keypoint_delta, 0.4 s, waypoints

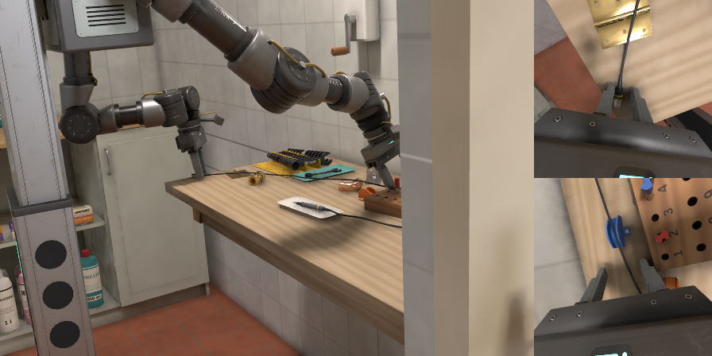R 289 412 1423, 39 92 -9, -79 28 -54, 57. L -221 424 1745, 14 99 -2, -15 0 -99, 28. Base. Camera 443, -2 25 97, 100 8 0

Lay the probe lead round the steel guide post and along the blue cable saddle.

R487441494509496506489503494 L501449504498499484503499518 B500500500
